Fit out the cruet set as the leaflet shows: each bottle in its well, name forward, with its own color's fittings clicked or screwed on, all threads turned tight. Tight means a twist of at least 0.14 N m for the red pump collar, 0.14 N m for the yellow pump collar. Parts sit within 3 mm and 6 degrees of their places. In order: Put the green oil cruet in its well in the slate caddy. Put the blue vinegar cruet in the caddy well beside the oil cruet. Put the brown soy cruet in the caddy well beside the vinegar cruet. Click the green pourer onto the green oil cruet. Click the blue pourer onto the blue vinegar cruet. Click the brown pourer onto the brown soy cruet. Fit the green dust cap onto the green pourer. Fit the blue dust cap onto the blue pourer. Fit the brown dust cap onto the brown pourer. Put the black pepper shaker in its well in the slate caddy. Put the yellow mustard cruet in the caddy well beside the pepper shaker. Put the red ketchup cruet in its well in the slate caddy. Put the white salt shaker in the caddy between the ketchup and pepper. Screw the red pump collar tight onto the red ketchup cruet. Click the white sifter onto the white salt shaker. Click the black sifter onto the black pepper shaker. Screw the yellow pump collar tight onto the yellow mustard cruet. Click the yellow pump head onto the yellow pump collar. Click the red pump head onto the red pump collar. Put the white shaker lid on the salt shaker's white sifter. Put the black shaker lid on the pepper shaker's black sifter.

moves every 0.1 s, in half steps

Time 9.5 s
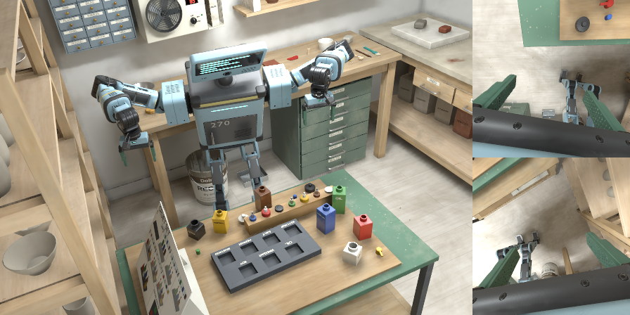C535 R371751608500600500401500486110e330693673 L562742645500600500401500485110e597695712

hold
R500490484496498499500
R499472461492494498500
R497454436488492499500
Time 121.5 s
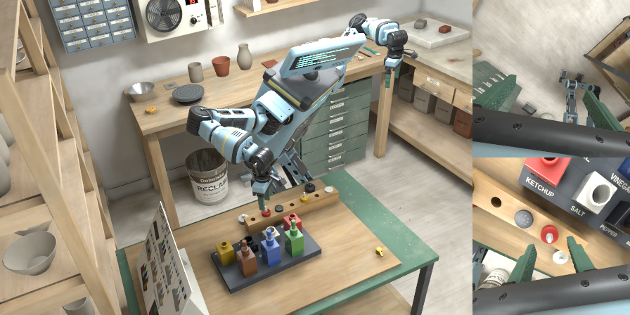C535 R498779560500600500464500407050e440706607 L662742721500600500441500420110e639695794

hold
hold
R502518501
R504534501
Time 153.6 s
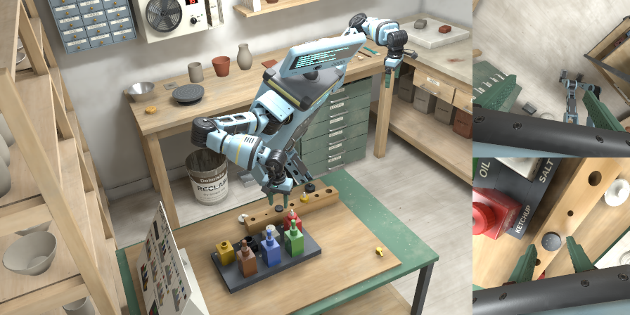C535 R512787565500600500407500537049e444713597 L662742721500600500441500420110e639694794

R500512500
R501524502
R501530502
R499524502499500502460
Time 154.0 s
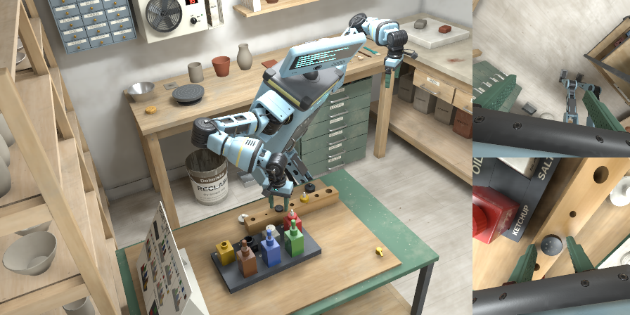C535 R512791566500600501407500537049e444714596 L662742721500600500441500420110e639694794

R498514501499500502460
R500504500498500499460
R500502500500500500490
R498496499500500500490
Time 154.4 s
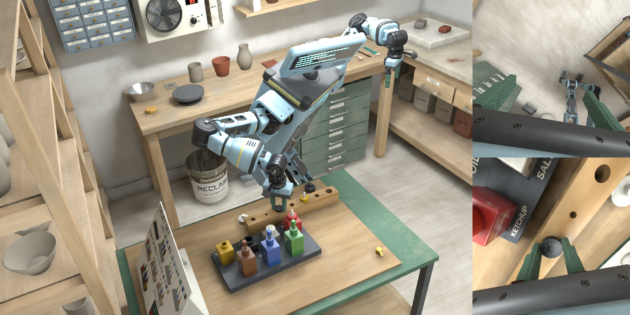C535 R512792566500600500407500537033e445714595 L662742722500600500441500420110e639694794

R497476495500500500490
R493454488e492498514
R474444466e488498520
R458446443e489496518
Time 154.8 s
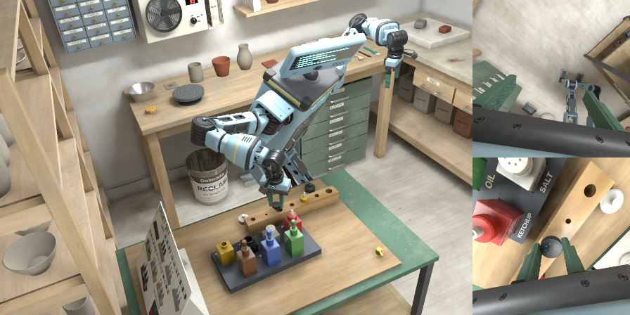C535 R508783561500600500407500537033e443713598 L662742722500600500441500420110e639695794

R443452422e493496510
R433462411502498501500e498502501
R429474405
R427486403500498500500
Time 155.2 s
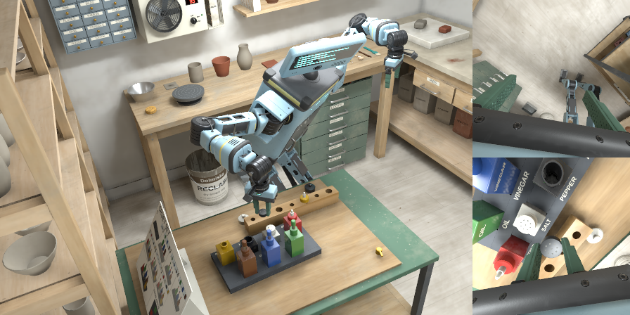C535 R494776541501600501407500536033e442713598 L662742722500600500441500420110e639695794

R429500403
R434512409498498501500
R450526432
R468536458
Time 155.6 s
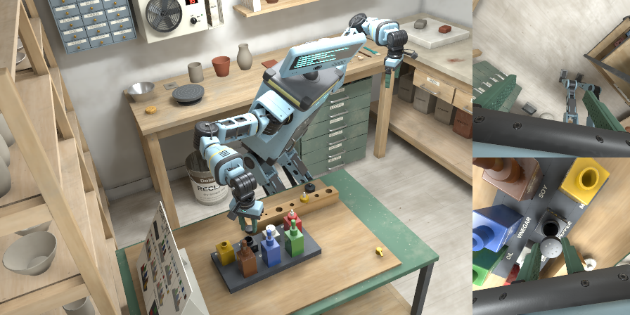C535 R482779524501600501406500535033e446716593 L662742721500600500441500420110e639695794

R484526481
hold
hold
hold
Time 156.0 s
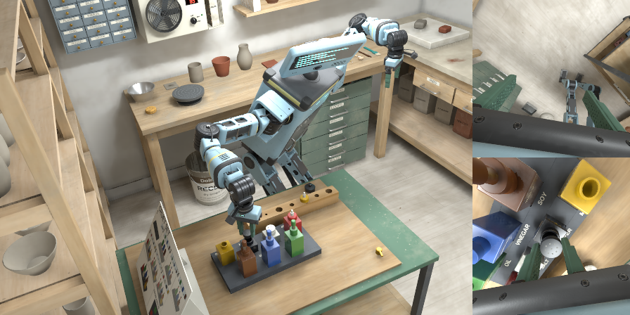C535 R480781523500600500406500535033e447717591 L662742722500600500441500420110e639695794

R502508499
R503516497
R503518497
R501518498
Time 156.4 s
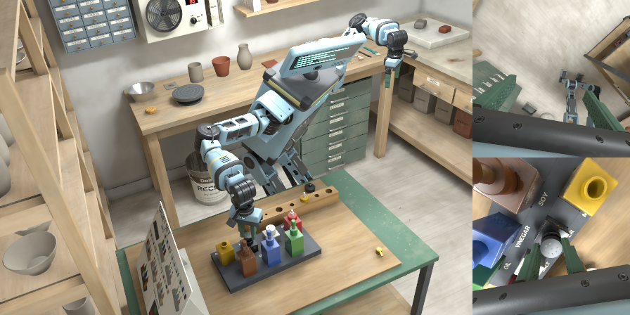C535 R481784522500600500406500535033e447717591 L662742721500600500441500420110e639695794

R500520500
R500520500
R501520498
R500526500
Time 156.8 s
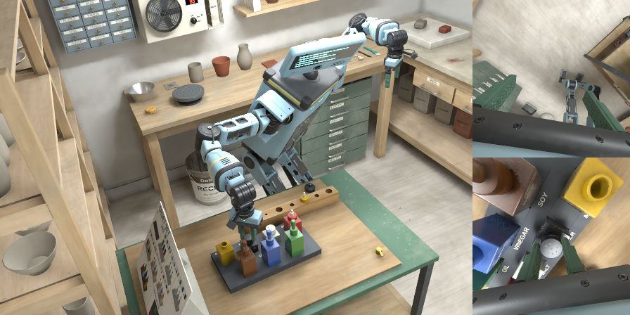C535 R481786522500600499406500535033e447718590 L662742722500600500441500420110e639694794

R500526500
hold
hold
R500516500e498510499
R500506500
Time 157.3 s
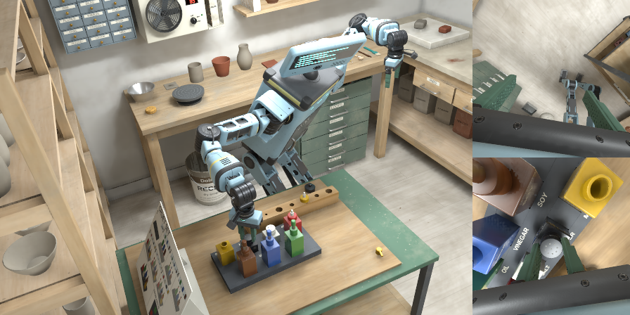C535 R481786522500600500406500535033e447718590 L662742722500600500441500420110e639695794

R502498501
R502490501
R500488500
R500492500
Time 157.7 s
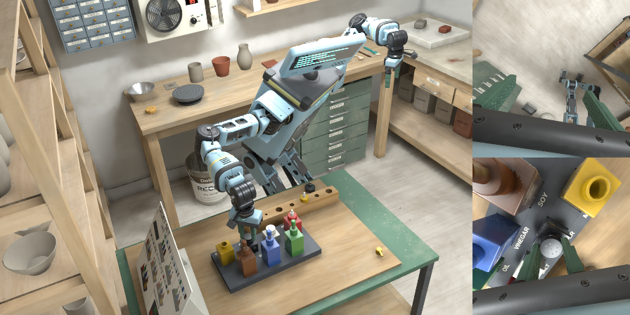C535 R481785522500600500406500535033e447718590 L662742721500600500441500420110e639695794

hold
hold
R500504500
R500508500500500500512
hold
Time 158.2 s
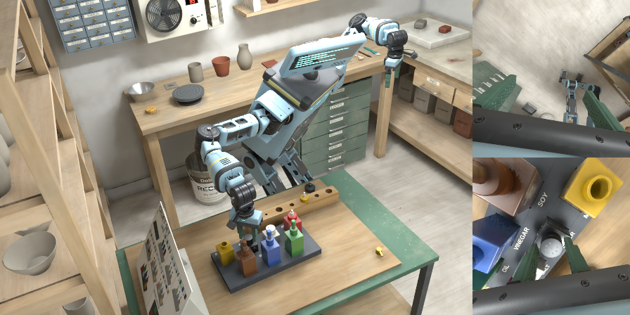C535 R481786522500600500406500535045e447718590 L662742722500600500441500420110e639694794

hold
hold
R502496501500498500505
R507474506500496500500
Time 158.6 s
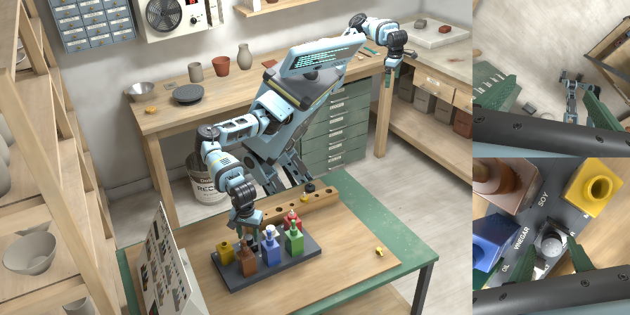C535 R481785522500600500406500534050e447718590 L662742721500600500441500420110e639694794

R517450515500488500500
R541448538500468500500
R568462562500448500500
R579472574500440500500
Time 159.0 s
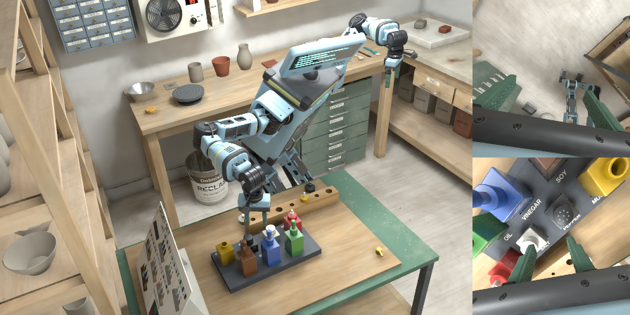C535 R491776532500600499400500507050e445716593 L662742722500600500441500420110e639694794

R582480577502436499500e494504507
R586486580502434499500e499512498
R586490580502434501500e506514487
R586494580502434501500
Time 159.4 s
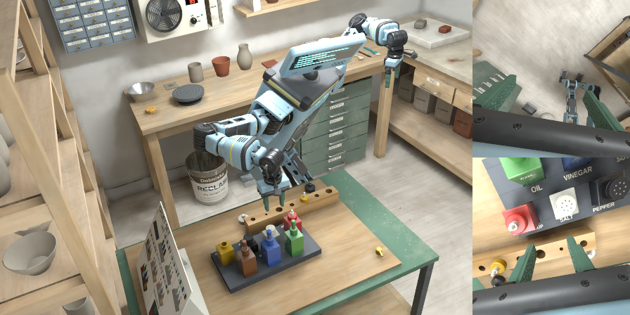C535 R509772549500600499409499459050e445717593 L662742722500600500441500420110e639695794

R588498580502434499500
R588504580502434499500
R588508580501434498500
R586510580500436500500
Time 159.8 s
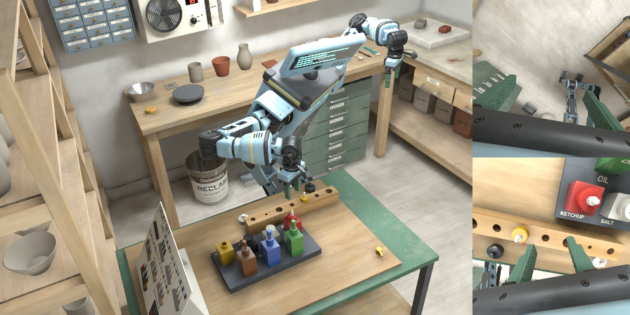C535 R527773567500600499439500421050e451721585 L662742721500600500441500420110e639694794

R577514573502442501500
R558526553502458499500
R535534531501474498500
R515524514
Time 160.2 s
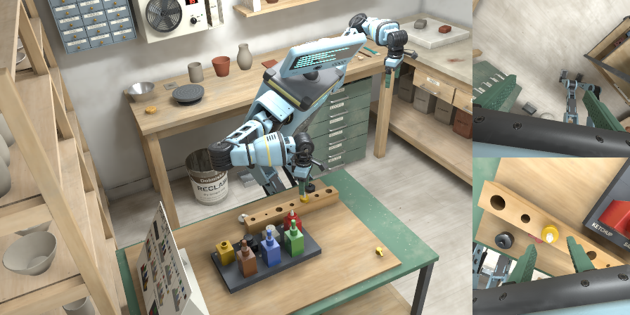C535 R538778577500600500463500407050e461728575 L662742721500600500441500420110e639695794

hold
R500500500502500501500
hold
R500500500500500500500
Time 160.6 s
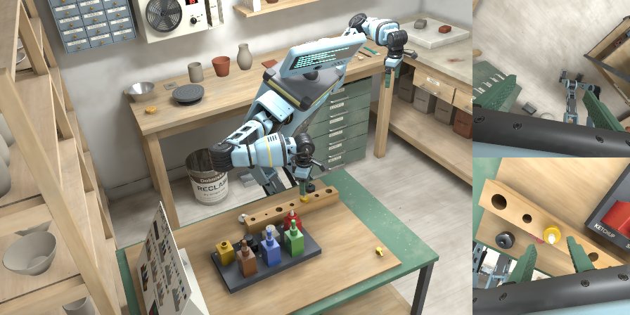C535 R538779577500600500463500407050e461729575 L662742721500600500441500420110e639695794

R500502500
R499518498
R499534498
R499542498
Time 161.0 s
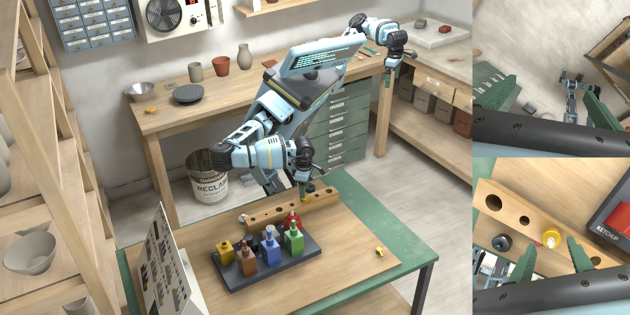C535 R538784577500600500463500407050e461728575 L662742722500600500441500420110e639695794

R500542500
R500540500
R500536500498500499460
R500522500498500499460
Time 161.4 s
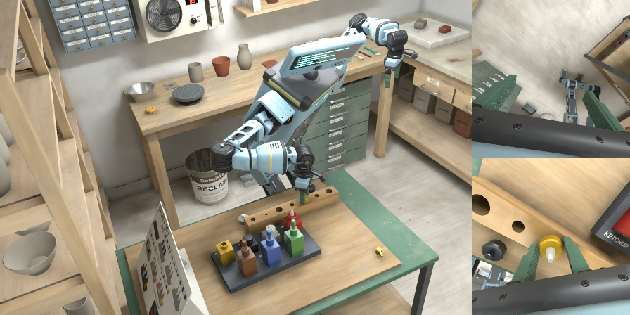C535 R538792577500600500463500407036e461729575 L662742721500600500441500420110e639695794

R500506500500500500460
R501502498500500500490
R501498498500500500490
R500476500500500500490
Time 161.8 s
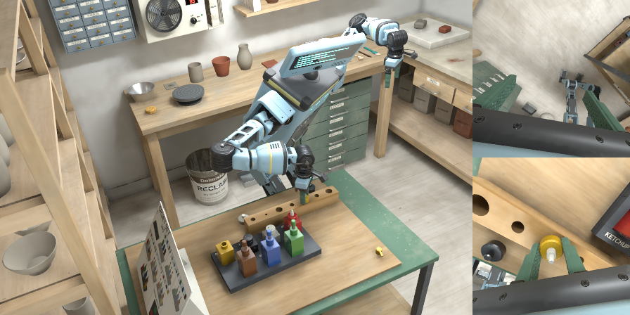C535 R538791577500600500464500407034e461729575 L662742721500600500441500420110e639695794

R500450500
R499436502
R498434499
R485438487502494501500e487496509
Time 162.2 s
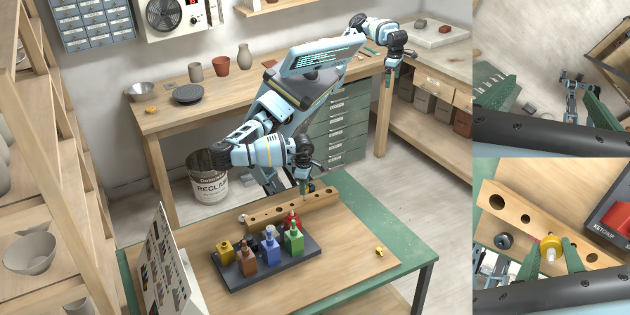C535 R538778576500600499464500407034e461728575 L662742722500600500441500420110e639695794

R468446472502484501500
R441458452500470500500
R416468435500460500500
R404472426500456500500e442468567
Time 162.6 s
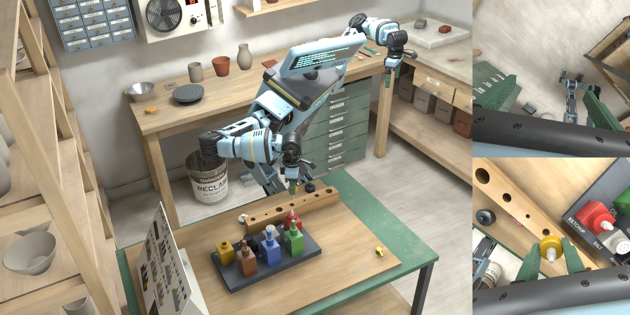C535 R524769565501600500487500401034e451722585 L662742722500600500441500420110e639695794

R403474423498454499500e455480558
R405476424498454501500e466486547
R405478424499454502500e476490535
R405482424499452502500e486498521
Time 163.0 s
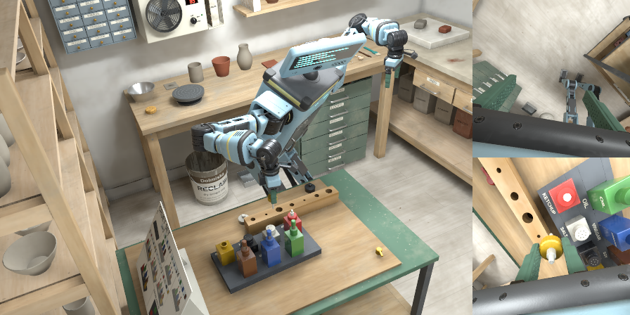C535 R503764548501600500521500402034e443719595 L662742722500600500441500420110e639695794

R403484423499452502500
R403486423499454502500
R406488422498454501500
R406492422498452501500
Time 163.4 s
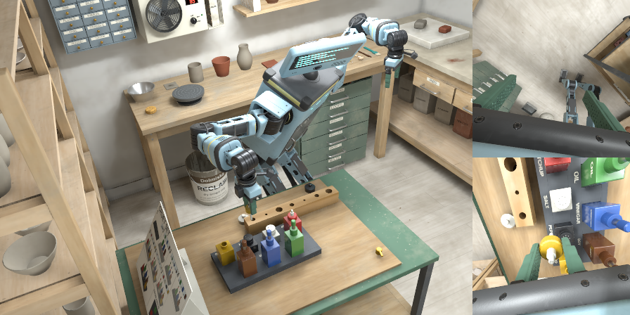C535 R483761531501600500553499415034e442718597 L662742722500600500441500420110e639695794

R406496422499452502500
R406500422499452502500e522514465
R412504428499456502500e525520461
R434518446499466502500e521516469
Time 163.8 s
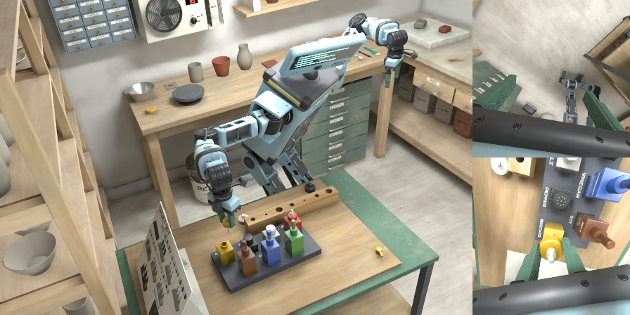C535 R463761516501600500578499437034e446721590 L662742721500600500441500420110e639695794

R460528466498478501500e514506481
R482522483
hold
hold
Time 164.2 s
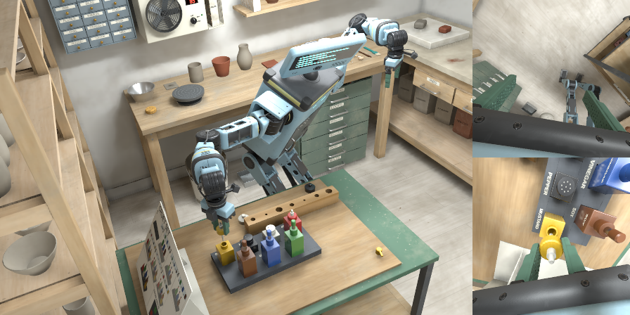C535 R459765512500600499582499442034e448722588 L662742722500600500441500420110e639695794

hold
R501514496502488501500
R501530496502476501500
R501542496500480500500
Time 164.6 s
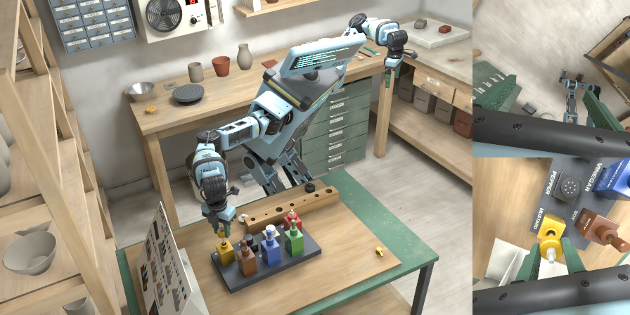C535 R459769512500600500587500451034e448723587 L662742721500600500441500420110e639695794

R499544498500490500500
R500546500
R500544500
R500532500498496499500
